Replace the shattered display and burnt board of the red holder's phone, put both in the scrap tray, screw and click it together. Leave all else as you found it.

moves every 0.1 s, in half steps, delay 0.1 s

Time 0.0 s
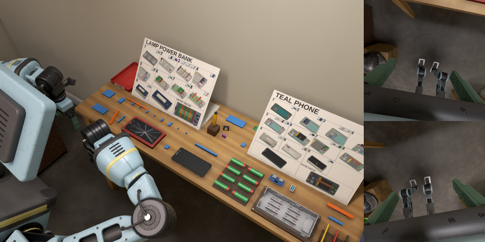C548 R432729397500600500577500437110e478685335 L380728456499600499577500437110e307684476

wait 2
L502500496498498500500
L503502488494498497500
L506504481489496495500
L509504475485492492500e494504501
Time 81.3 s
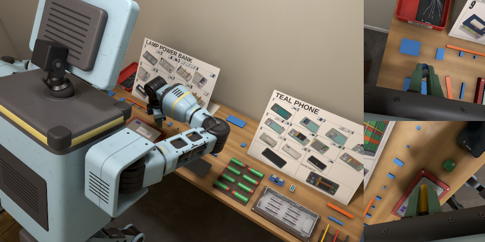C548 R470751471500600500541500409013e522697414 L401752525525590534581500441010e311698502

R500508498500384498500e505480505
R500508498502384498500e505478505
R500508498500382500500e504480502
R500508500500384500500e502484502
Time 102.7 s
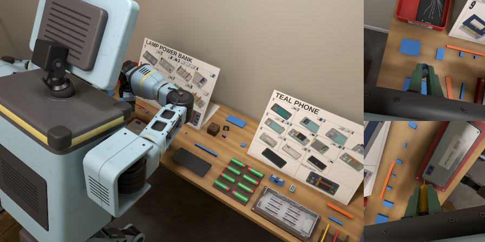C548 R439749493501600500508500400013e493689438 L401752525525591534581500441010e311698502

R504514502
R504508502500502500500
R502506500
R500506500500492500500
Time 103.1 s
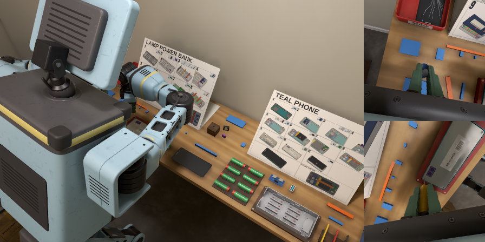C548 R440751494500600500508500400013e493690438 L401752525525591534581500441010e311698502

R500504500500452498500
R500506500500410498500
R502506498500388500500e502488502
R502504498500384500500
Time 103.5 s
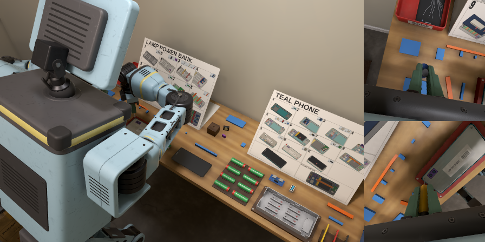C548 R439752493501600500550499413013e493689438 L401752525525590534581500441010e311698502

R502504498502384500500
R502504498502384498500e500490502
R502504498500384498500
R502504500500384498500
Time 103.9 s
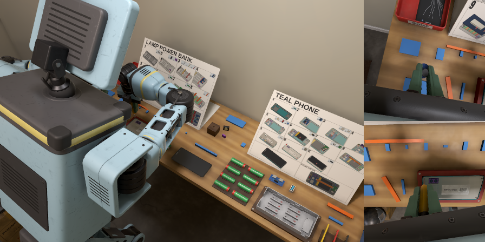C548 R440752493500600500598500481013e494687438 L401752525525590534581500441010e311697502

R502504500500384498500e498492504
R502504500500384498500
R502504500500384498500
R502504500500384498500e500492502
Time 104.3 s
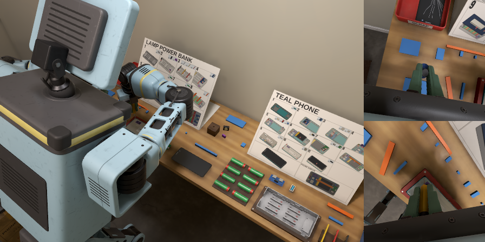C548 R440752493500600500579500562013e493686439 L401752525525591534581500441010e311698502

R502504500502384498500
R502504500502384498500
R502504500500384498500e498492502
R502504500500384498500
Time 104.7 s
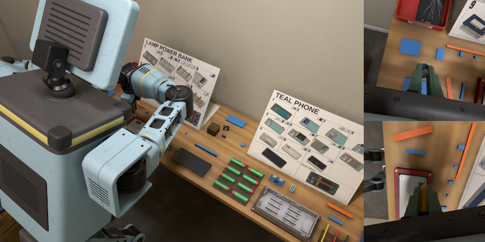C548 R440752493500600500516500599013e494685439 L401752525525591534581500441010e311698502

R502504500502384500500
R502504500502384500500e500494500
R500504500502384498500
R500504502502384498500
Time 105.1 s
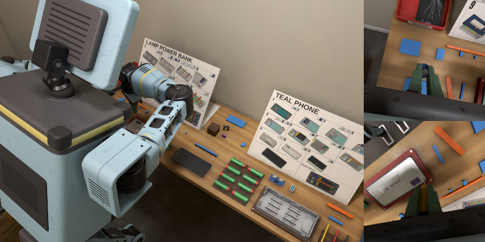C548 R440752493500600500436500577013e494683439 L401752525525590534581500441010e311698502

R500504502500384498500
R500504500500392498500e498494502
R500504500502432500500
R500504500502474500500
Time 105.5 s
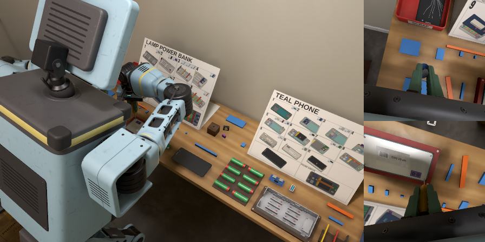C548 R440752494501600499400501504013e493682440 L401752525525591534581500441010e311698502

hold
hold
R500500502
R500496502500508500500
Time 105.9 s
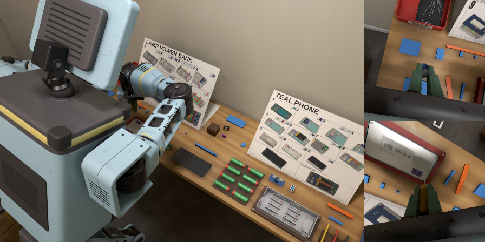C548 R440752493501600500400501492013e493682440 L401752525525590534581500441010e311698502

R502494500500548500500
R502496500500590500500e502498500
R500500500500612500500
R500500500498614500500
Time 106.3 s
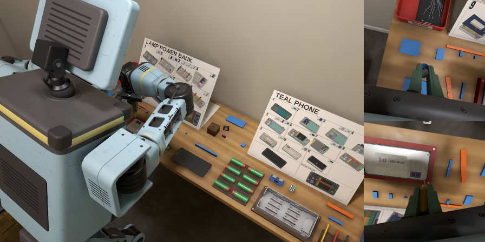C548 R440751494501600500411501546013e493682439 L401752525525591534581500441010e311698502

R500498500498614500500e498502500
R500500498498616500500
R500500498500616500500
R500502498500616500500e502502498
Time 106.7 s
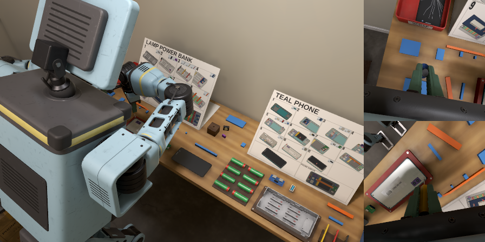C548 R440751493501600499466501594013e493683439 L401752526525590534581500442010e311698502

R500500500500614502500
R500498500498614502500
R500500500498614500500e500504500
R500500500498616500500
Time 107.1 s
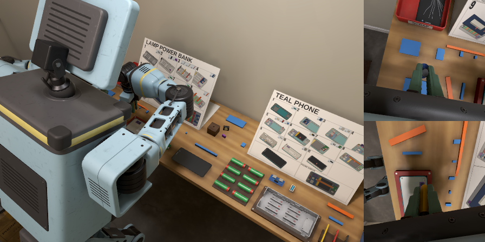C548 R440751493501600499558500582013e494684439 L401752525525591534581500441010e311698502

R498500498498616500500
R500500500500616500500e500504498
R500502500500614500500
R500500500500616502500
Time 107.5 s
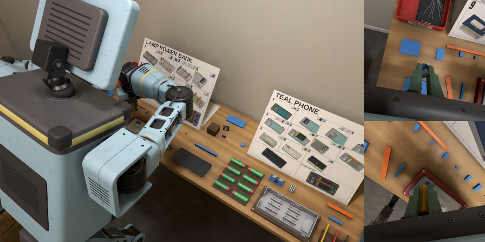C548 R440751493501600500599499510013e493685439 L401752526525590534581500442010e311698502

R498500500498616502500e500506498
R500500500498616500500
R500500500498614500500
R500502500500614500500e500508498
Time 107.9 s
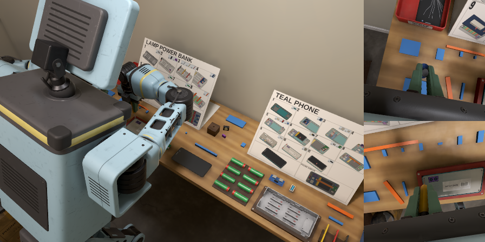C548 R440751493501600499573499431013e493687438 L401752525525591534581500441010e311698502

R500500502500616500500
R500500502500608500500
R500504500500568500500
R500508500500516500500
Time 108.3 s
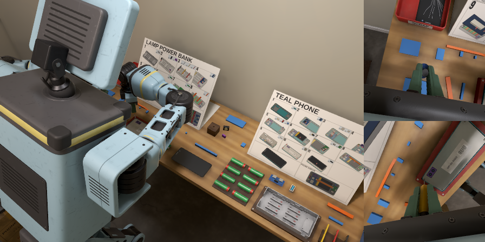C548 R440751494501600500510500400013e493690438 L401752525525591534581500441010e311698502

R500506500500456500500e500494502
R500504500500410500500
R500504500502388500500
R500504498502382498500e502488502
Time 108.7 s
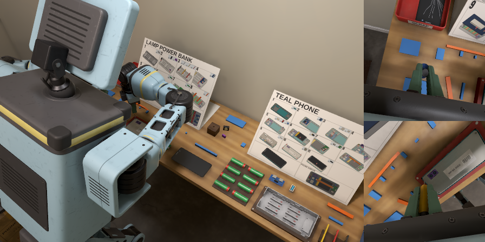C548 R440751493500600500559499419013e493688438 L401752525525591534581500441010e311698502

R500504498502384498500
R500504500500384500500
R502504500500382500500e500492502
R500504498500382500500
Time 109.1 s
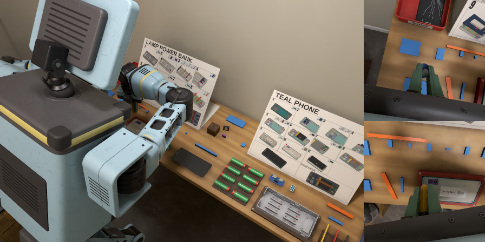C548 R440751493500600500600500491013e494686439 L401752525525591534581500441010e311698502

R500504498500382498500
R500504500500382498500e498492502
R502504500500382500500
R502504500500382500500
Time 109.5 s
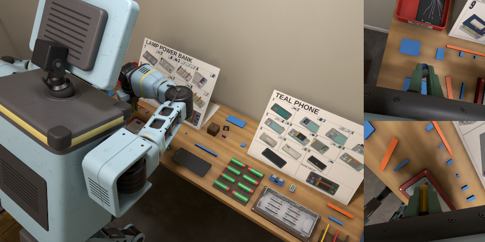C548 R440751493501600500579500562013e493685439 L401752525525591534581500441010e311698502

R502504500502384498500e500492502
R502504500502384498500
R502504500502382498500
R502504500500382498500e498494502
